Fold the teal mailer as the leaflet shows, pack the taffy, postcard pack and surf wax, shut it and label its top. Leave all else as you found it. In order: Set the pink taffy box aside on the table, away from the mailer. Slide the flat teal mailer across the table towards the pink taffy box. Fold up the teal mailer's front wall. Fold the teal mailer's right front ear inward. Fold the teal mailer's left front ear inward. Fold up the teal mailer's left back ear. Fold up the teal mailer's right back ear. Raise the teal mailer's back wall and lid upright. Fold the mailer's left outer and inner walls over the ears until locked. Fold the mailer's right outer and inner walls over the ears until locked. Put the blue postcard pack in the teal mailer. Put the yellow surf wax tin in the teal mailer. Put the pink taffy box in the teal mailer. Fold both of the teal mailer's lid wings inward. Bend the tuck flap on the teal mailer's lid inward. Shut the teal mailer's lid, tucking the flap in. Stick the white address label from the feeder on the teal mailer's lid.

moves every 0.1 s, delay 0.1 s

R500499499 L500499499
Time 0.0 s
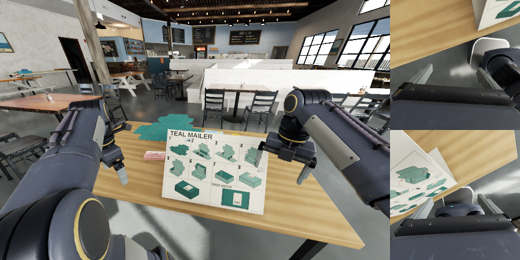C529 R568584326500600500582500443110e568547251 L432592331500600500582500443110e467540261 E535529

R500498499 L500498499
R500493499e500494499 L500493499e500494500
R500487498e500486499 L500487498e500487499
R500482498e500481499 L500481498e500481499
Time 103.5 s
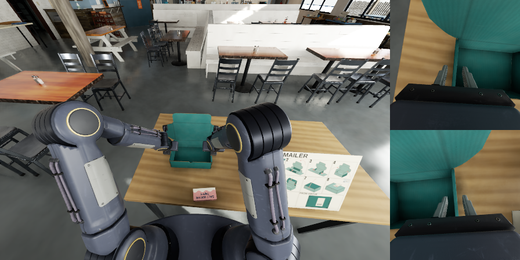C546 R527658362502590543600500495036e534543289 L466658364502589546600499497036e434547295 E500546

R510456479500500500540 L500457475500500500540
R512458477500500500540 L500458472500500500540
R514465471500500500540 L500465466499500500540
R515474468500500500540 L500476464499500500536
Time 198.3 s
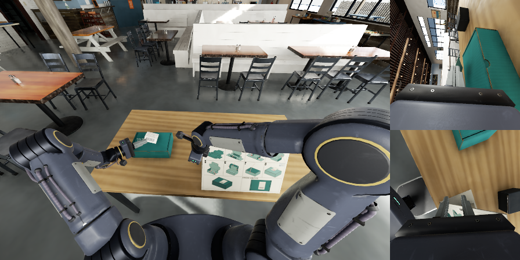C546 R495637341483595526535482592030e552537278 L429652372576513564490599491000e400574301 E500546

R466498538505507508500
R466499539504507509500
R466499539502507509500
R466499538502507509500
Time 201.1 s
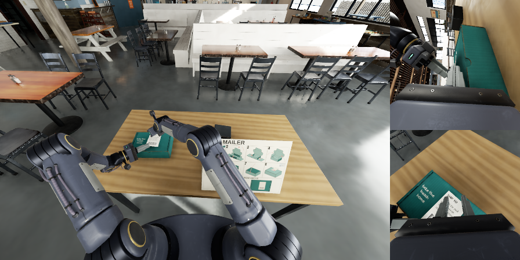C546 R434661396455577545571500571030e509584316 L430664373576514564489599491000e397584306 E500546

R501514497
R501509499
R501508499
hold
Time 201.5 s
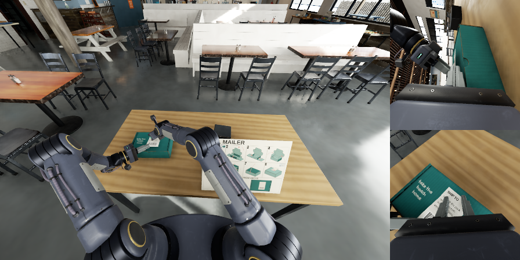C546 R434666395454576546571500571030e509586316 L430665373576514564489599491000e397585306 E500546

hold
hold
R501503499 L501498499500500500513
L501496499
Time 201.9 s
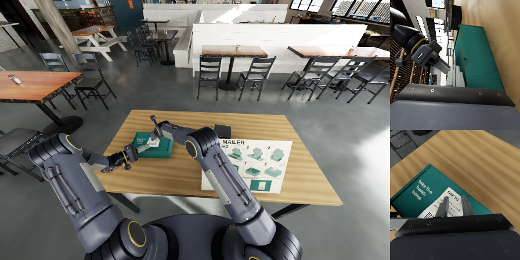C546 R434666396454576546571500571030e508586316 L430665373576514564489599491000e397585306 E500546

hold
L499498497
L493498492
L485498487
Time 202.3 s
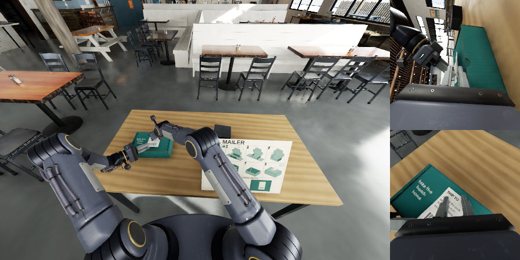C546 R434666395454576546571500571029e508586316 L429664372576514564489599491013e397584305 E500546

L481498483
L481496484
L478488487
R502502499 L474479492500500500540
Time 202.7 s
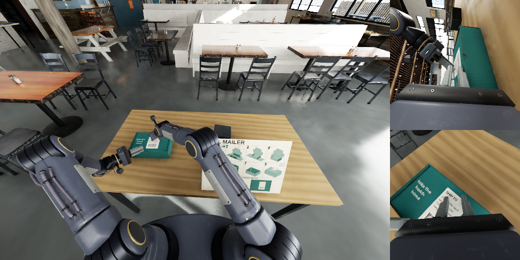C546 R434666396454576546571500571030e508586316 L420661366575514564489599491013e394582301 E500546

R502497496 L474475504500501500540
R502492490 L474475516500501500540
R501491480 L476475521500500500540
R501497472 L478476519500499500528
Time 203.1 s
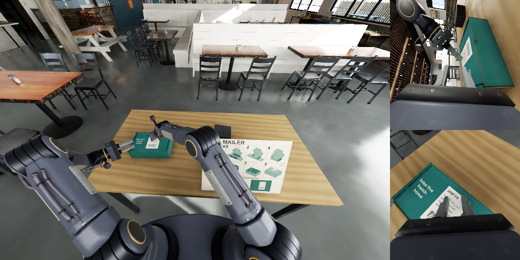C546 R434664389454577545571500571030e509581314 L407650372576514564489599491053e394579299 E500546

R501506478 L487484512
R501511490 L496494504
R501508497
R501503497
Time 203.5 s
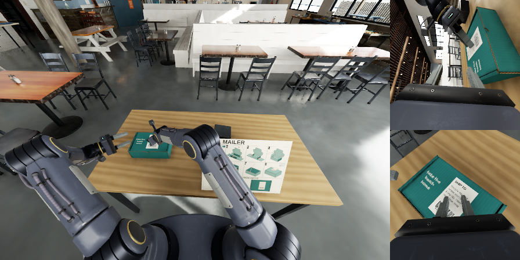C546 R434666386454576546571500571030e507579311 L404647375576514564489599491060e394579299 E500546

R501497494
R501491489
R501490480
R501496473
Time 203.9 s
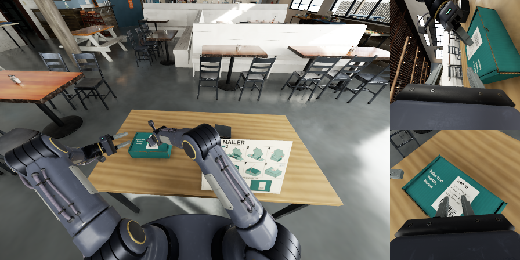C546 R435664381454577545571500571030e507575308 L404647374576514564489599491060e394579299 E500546

R500505479
R500511490
R501509497
hold
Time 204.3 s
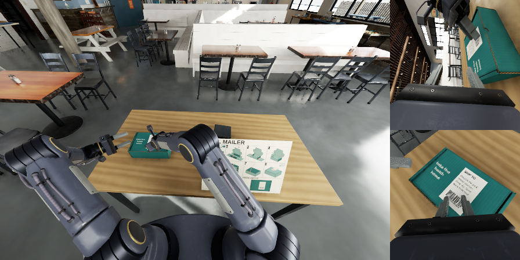C546 R434667376454576546571500571030e505573305 L404647375576514564489599491060e394579299 E500546

hold
R502484498
R504466498499500500530
R512458497
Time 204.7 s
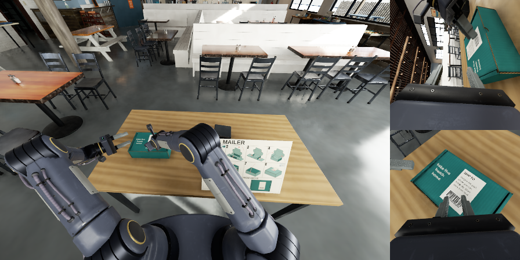C546 R435657375454576545571500571030e507569303 L404647375576514564489599491060e395579299 E500546

R522464494
R531470493
R536477491
R538479490
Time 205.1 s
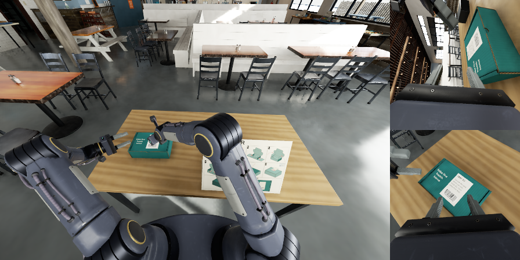C546 R449645372454576545571500571060e519557300 L404647375576514564489599491060e394579299 E500546

R536481491
R523489494
R508496497
R501500499
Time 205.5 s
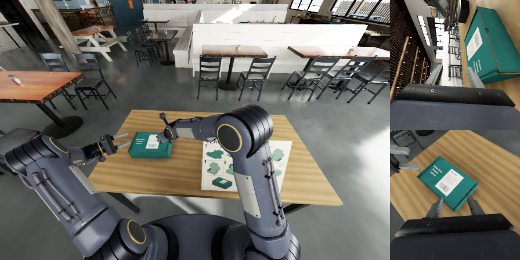C546 R457642370454576545571500571060e528551298 L404647375576514564489599491060e394579299 E500546

hold
L500496498
L493481492e503490496
L485464485
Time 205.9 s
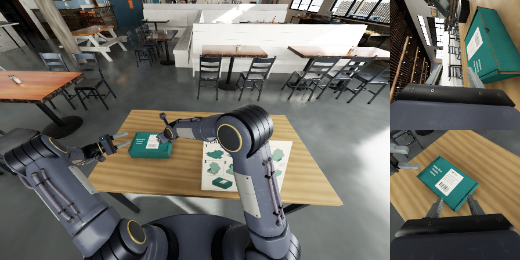C546 R457642370454577545571500571060e528551298 L403644373575514564489599491060e395577298 E500546

L482456483
L482459483
L490475490
hold
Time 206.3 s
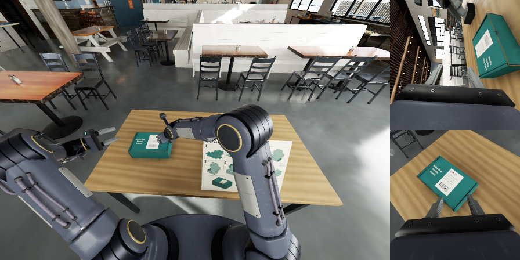C546 R457642371454577545571500571060e528551298 L395629367575514564489599491060e396569291 E500546

hold
hold
hold
hold
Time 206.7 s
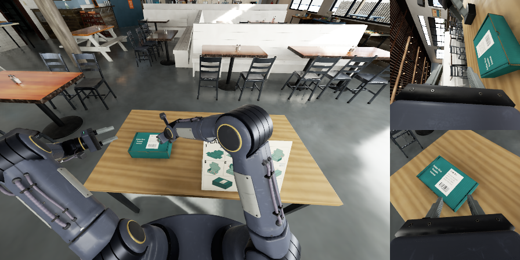C546 R457642370454577545571500571060e528551298 L396629367576514564489599491060e396569291 E500546

hold
hold
hold
hold
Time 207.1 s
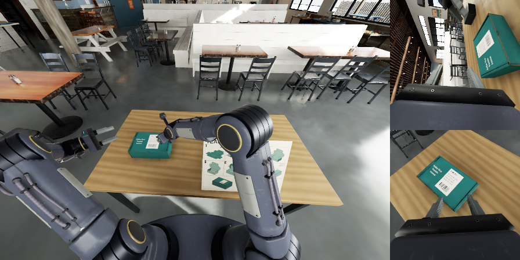C546 R457642370454577545571500571060e528551298 L396629367576514564489599491060e396569291 E500546

hold
hold
hold
hold
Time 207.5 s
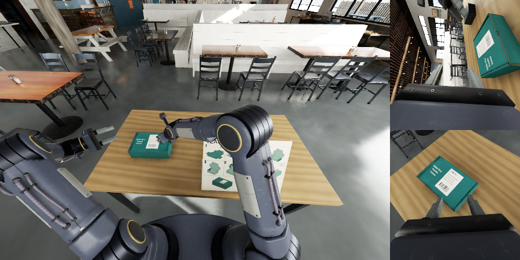C546 R457642370454577545571500571060e528551298 L396629367576514564489599491060e396569291 E500546

done
